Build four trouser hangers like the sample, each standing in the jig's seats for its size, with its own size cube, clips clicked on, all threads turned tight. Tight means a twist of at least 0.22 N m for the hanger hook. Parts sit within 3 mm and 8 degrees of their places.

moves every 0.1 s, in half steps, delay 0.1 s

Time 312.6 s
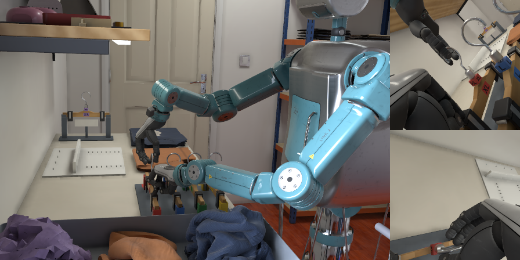C512 R470595579523595481427530561023t516527624i524566625m506566626e527557625 L476615558461586533566551444000t521455580i517450625m506457575e562579480

R499474494500386500500
R501460494500374500500t499500500
R501456494500374500500
R503466496500376498500
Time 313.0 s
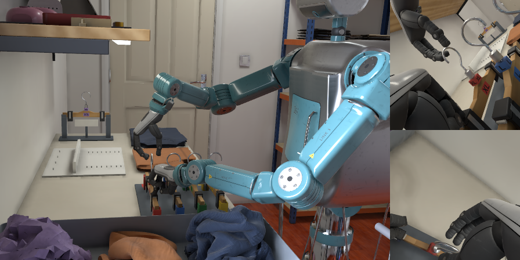C512 R470589579529596503405529492023t516528624i524566625m506566625e526553633 L476615558461586533566551444000t521455580i517450625m506457575e562578480

R504480498500376498500
R504494501498376500500
R506500501498376500500
R504502503500376500500
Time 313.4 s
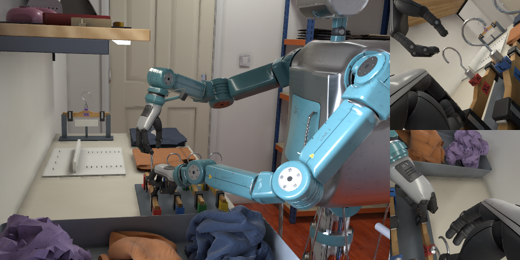C512 R471585580516595525446530421023t515528624i524566625m506566625e525547636 L476615558461586533566551444000t521455580i517450625m506457575e562578480

R504502503500376500500
R503502506500376500500
R503500506500374500500
R501502506502374500500
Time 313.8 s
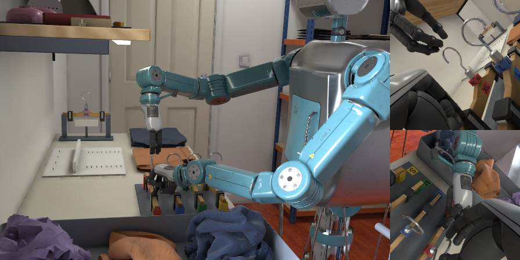C512 R472585580491596528527530408023t515528624i524566625m506566625e522544631 L476615558461586533566551444000t521455580i517450625m506457575e562578480

R497504508502376500500
R497510508500376500500
R495530509500376500500e490484465
R495546507500384500500e492492471 Li499496500
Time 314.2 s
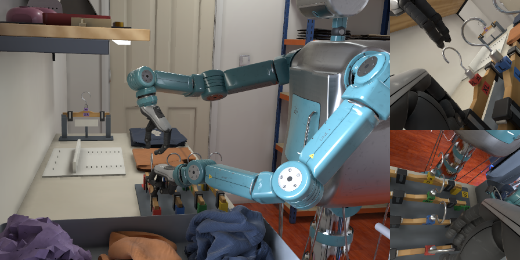C512 R471587581472595511588530464023t515528624i524566625m506566625e518539622 L476615558461586533566551444000t521455580i517450625m506457575e562578480

R494534503500424500500 Li499496500
hold
R498504500
hold
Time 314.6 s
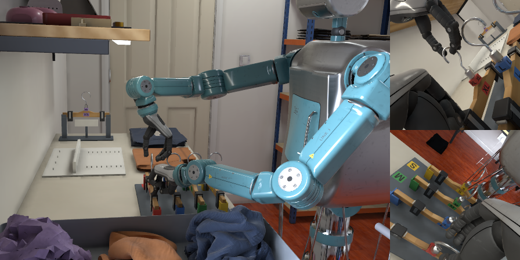C512 R471592581470595498595530506023t515528624i524566625m506566625e517538618 L476615558461586533566551444000t521455580i517450625m506457575e562578480

hold
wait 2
R496502502
hold
R496502501
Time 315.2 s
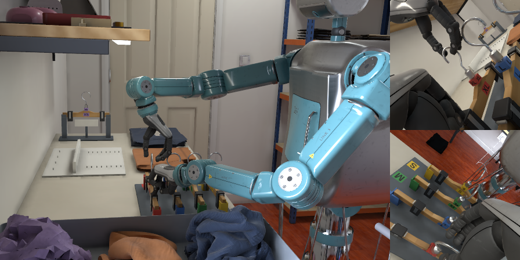C512 R471592581470595498595530505023t515528624i524566625m506566625e517538618 L476615558461586533566551444000t521455580i517450625m506457575e562578480

hold
hold
hold
R500512498502548500500
R501522496502598500500
